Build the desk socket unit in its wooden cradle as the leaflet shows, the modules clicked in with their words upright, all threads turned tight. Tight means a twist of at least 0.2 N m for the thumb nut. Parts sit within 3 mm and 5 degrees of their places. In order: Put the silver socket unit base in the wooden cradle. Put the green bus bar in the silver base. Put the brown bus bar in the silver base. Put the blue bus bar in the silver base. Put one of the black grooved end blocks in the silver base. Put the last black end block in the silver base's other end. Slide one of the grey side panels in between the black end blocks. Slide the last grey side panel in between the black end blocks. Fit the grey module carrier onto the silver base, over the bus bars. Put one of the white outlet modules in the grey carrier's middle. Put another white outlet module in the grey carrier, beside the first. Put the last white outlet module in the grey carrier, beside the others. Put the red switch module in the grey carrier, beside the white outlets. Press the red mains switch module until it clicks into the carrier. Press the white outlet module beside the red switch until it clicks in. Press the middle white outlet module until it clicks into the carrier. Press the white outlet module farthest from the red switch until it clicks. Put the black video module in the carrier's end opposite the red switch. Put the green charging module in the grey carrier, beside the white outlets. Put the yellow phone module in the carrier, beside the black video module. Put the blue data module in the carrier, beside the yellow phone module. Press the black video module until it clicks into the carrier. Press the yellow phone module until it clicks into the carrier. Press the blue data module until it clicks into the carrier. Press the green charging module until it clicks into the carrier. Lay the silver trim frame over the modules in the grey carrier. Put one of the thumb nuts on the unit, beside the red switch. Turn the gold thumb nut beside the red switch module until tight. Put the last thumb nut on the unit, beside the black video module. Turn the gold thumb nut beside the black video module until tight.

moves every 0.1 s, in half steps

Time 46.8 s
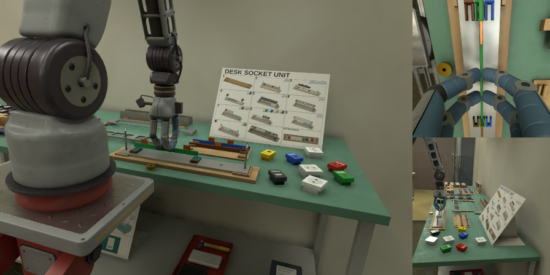C518 R473570435500600499530501595000t518494646i518508646m482507646r482493646e458420402

R500502500
R500508500500498500500
R500514500
R500516498502498500500
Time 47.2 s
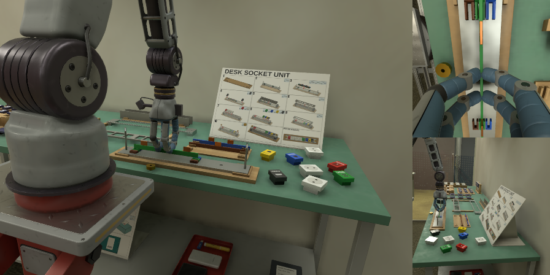C518 R473571434500600499529501596000t518494646i518508646m482507646r482493646e459421403

R500514498
R500512498
R500508500
R500504500
